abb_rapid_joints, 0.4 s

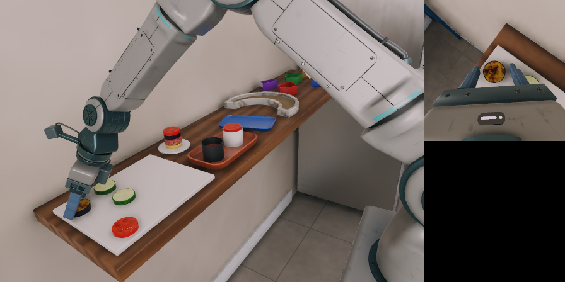R joints 3 43 17 92 13 19 138, 706 149 34, 41 31 -86, 61 -80 0, 68. Torso joints 533. Camera 115 419 414, 54 -73 -43, -83 -56 -10
MoveAbsJ [3.2,42.9,16.5,92.2,13.0,19.3,137.8], vmax, fine, tool0;
g_MoveTo 68.0;
Set_torso [533.1];

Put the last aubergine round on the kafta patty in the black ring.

MoveAbsJ [3.3,43.1,16.6,92.4,13.1,19.0,137.6], vmax, fine, tool0;
